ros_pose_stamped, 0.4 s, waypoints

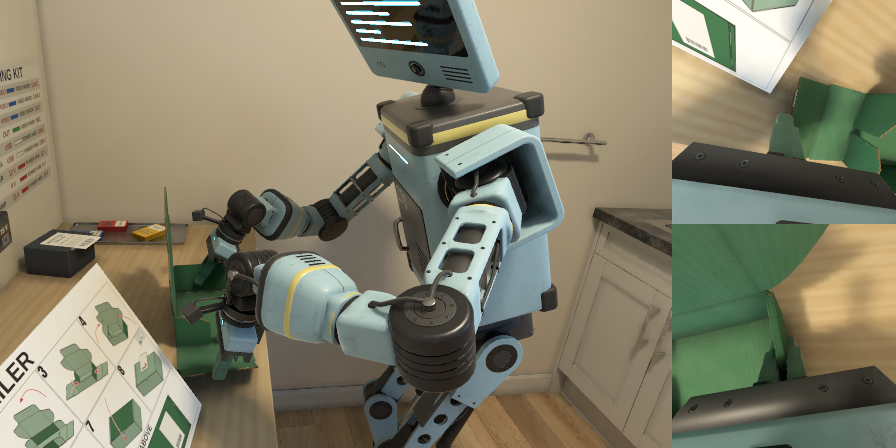R 572 -65 40, 52 11 -85, 21 -98 0, 8. L 479 298 54, 26 -6 -96, 21 -97 12, 0. Base. Camera 398 982 599, -13 -93 -36, -99 10 9
right_pose: {position: {x: 0.5723, y: -0.0651, z: 0.0403}, orientation: {x: -0.956, y: -0.104, z: -0.273, w: 0.029}}
right_gripper: {position: 0.0083}
left_pose: {position: {x: 0.4794, y: 0.2976, z: 0.0541}, orientation: {x: 0.984, y: 0.113, z: 0.129, w: 0.047}}
left_gripper: {position: 0.0000}
base: {forward: 0.0000, left: 0.0000, turn_left: 0.000}

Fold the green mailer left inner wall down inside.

right_pose: {position: {x: 0.5725, y: -0.0686, z: 0.0274}, orientation: {x: -0.958, y: -0.101, z: -0.267, w: 0.026}}
right_gripper: {position: 0.0042}
left_pose: {position: {x: 0.4847, y: 0.2792, z: 0.0633}, orientation: {x: 0.972, y: 0.096, z: 0.142, w: 0.160}}
base: {forward: 0.0000, left: 0.0000, turn_left: -0.001}
